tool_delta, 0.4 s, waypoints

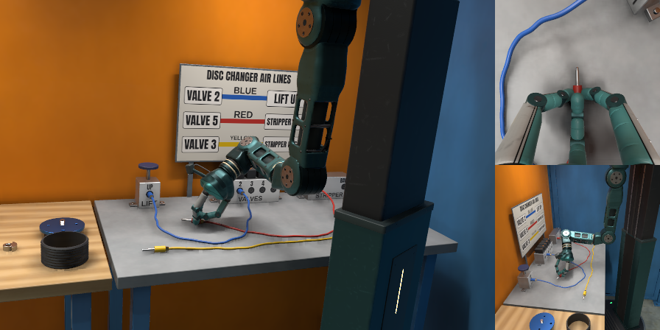R -93 491 1305, -39 92 6, 54 18 82, 11, tips 0 -14 152, 13 8 153, 10 -6 134. Base. Camera 1356, 2 24 97, 100 -8 0

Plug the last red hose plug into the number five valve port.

R510496475497502508489t500508496i489494495m500500500 B500500500
